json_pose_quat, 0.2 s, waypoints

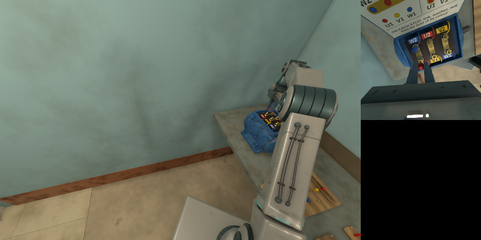R 712 -51 240, 0 -1 -100, -93 -36 0, 13. Base. Camera -2 181 750, 64 26 -73, 38 -92 0
{"arm": {"position": [0.712, -0.051, 0.240], "rotation": [0.002, 0.826, -0.564, 0.002], "gripper": 0.013}, "base": [0.000, 0.000, 0.000]}

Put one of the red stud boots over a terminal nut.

{"arm": {"position": [0.712, -0.051, 0.231], "rotation": [0.002, 0.826, -0.564, -0.002], "gripper": 0.000}, "base": [0.000, 0.000, -0.001]}
